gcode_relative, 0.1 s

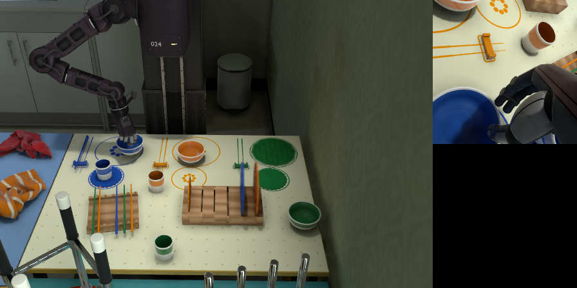R 179 -158 91, -26 -19 -95, 76 56 -32, 22, tips 12 22 105, 20 56 105, 5 57 106, -9 34 55, -18 33 50. Base. Camera 1623 185 1177, -79 0 -61, -1 100 1

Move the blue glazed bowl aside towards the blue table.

G91 G1 X0.2 Y4.9 Z-3.1 A0.0 B0.7 C-1.7 S22.7
